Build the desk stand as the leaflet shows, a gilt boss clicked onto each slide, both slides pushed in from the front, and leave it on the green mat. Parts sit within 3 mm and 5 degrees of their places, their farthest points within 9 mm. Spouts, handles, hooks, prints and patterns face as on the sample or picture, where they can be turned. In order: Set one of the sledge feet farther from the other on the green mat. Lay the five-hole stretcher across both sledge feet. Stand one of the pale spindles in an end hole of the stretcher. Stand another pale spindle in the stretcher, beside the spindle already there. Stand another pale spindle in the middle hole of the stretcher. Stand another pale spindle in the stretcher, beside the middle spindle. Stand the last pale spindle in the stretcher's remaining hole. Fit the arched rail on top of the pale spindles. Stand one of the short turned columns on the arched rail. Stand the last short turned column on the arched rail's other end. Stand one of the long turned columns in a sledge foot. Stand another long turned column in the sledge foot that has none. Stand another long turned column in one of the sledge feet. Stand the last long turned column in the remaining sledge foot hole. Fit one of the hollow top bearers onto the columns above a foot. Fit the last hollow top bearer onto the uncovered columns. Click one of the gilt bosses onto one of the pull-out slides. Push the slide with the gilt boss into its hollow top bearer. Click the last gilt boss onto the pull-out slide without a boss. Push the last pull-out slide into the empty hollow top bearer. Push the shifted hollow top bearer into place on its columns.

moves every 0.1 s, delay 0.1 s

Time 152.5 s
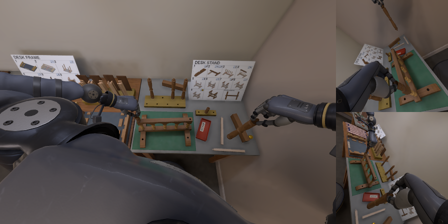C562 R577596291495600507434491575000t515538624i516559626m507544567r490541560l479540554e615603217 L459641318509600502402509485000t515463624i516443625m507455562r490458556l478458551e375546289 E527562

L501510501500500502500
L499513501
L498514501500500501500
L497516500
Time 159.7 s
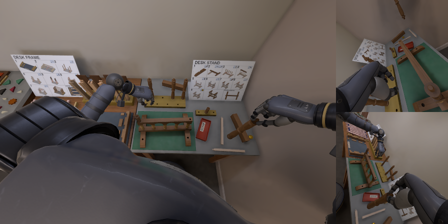C562 R577596291495600507434491575000t515538624i516559626m507544567r490541560l479540554e616603217 L473651341506600502401506486009t515471625i515436625m506457574r490460566l479461560e405616273 E527562

L545505505
L552506506500499499500
L555507506e540515517
L556508506e543514516
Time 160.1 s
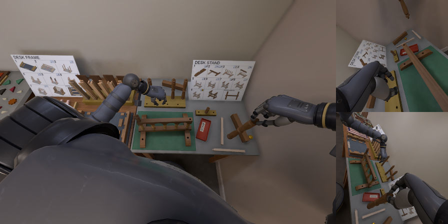C562 R577596291495600507434491575000t515538624i516559626m507544567r490541560l479540554e615603217 L491653343506600501401507485009t515471625i515436625m506457574r490460566l479461560e415621280 E527562

L555510506e543512515
L554511506e543509514
L555511506500500499500
L555512506
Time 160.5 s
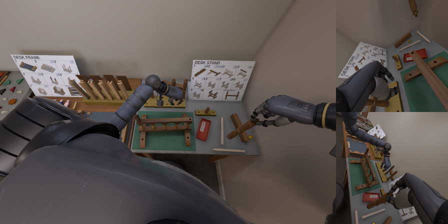C562 R577596291495600507434491575000t515538624i516559626m507544567r490541560l479540554e615603217 L515658346507600501401507485009t515471625i515436625m506457574r490460566l479461560e434626287 E527562

L554514506
L554515505e534495519
L554515505e527489527
L552516506500499499500e526485531
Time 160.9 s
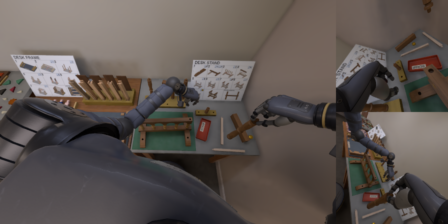C562 R577596291495600507434491575000t515538624i516559626m507544567r490541560l479540554e615603217 L539664349507600501401507485009t515471625i515436625m506457574r490460566l479461560e451626294 E527562

L551518507e530482529
L550518507e538483520
L546517506
L535513503
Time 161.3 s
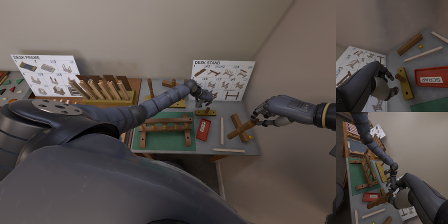C562 R577596291495600507434491575000t515538624i516559626m507544567r490541560l479540554e616603216 L561671352507600501401507484009t515471625i515436625m506457574r490460566l479461560e465618305 E527562

L522508501
L509504501
hold
L499500500
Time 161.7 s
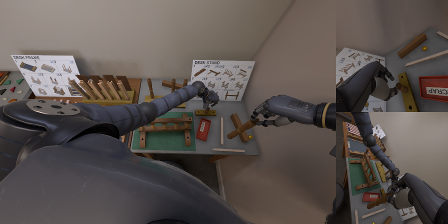C562 R577596291495600507434491575000t515538624i516559626m507544567r490541560l479540554e615603217 L569674353507600501402507484009t515471625i515436625m506457574r490460566l479461560e477614307 E527562

L500500500500500499500
hold
hold
L499502500
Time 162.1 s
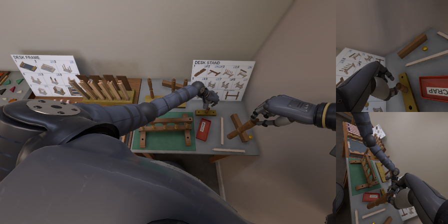C562 R577596291494600507434491575000t515538624i516559626m507544567r490541560l479540554e615603217 L569674353508600501402508484009t515471625i515436625m506457574r490460566l479461560e477614307 E527562

L499505500
L499508499
L500510499501500500500
L500509499
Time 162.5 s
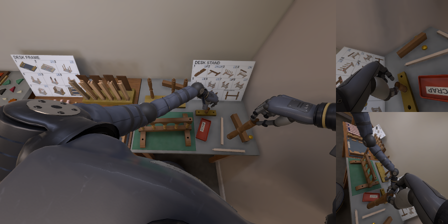C562 R577596291495600507434491575000t515538624i516559626m507544567r490541560l479540554e615603217 L569677353508600501402508484009t515471625i515436625m506457574r490460566l479461560e477615307 E527562

L500506499
L500503500
hold
hold
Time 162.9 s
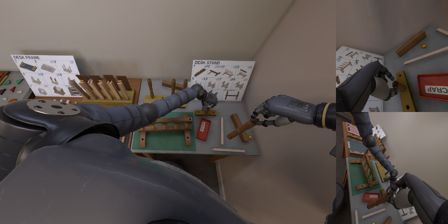C562 R577596291494600507434491575000t515538624i516559626m507544567r490541560l479540554e615603217 L569679353508600502402508484009t515471625i515436625m506457574r490460566l479461560e478615306 E527562

Lt500495500i501503501
Lt500494500i501504501
Lt500494500i501505500
Lt500494500i501507500
Lt500499499i500505499
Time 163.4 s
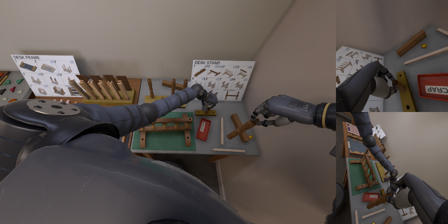C562 R577596291495600507434491575000t515538624i516559626m507544567r490541560l479540554e615603217 L569679353508600502402508484003t515466625i516439626m506457574r490460566l479461560e478615306 E527562

Lt500495498i500506498m500500499r500500499l500500499
Lt501491497i501508497m500500497r500500497l500500497
Li501507497l501500497
Lt501491497i502508497m500500497r500500497
